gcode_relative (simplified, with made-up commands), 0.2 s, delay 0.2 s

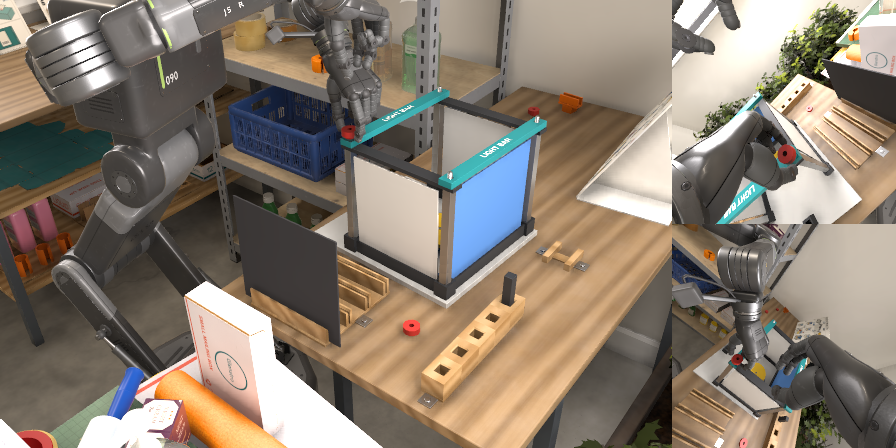R 469 -75 1227, 3 9 -100, 16 98 9, 23, tips 15 28 125, 24 66 126, 7 66 126, -10 40 66, -22 39 59. L 416 5 1070, -1 0 -100, -88 48 1, 20, tips 15 -22 124, 15 -72 125, 6 -43 73, -9 -40 65, -22 -39 59. Base. Camera 918 -1007 1629, -39 73 -56, 90 44 -5

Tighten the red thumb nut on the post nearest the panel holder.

T1 G91 G1 X0.1 Y-0.8 Z-0.1
T2 G91 G1 X-0.1 Y-0.4 Z-0.2 A0.2 B-0.2 C8.9 S13.1
T2 M100 (index) 0.0 1.7 0.0
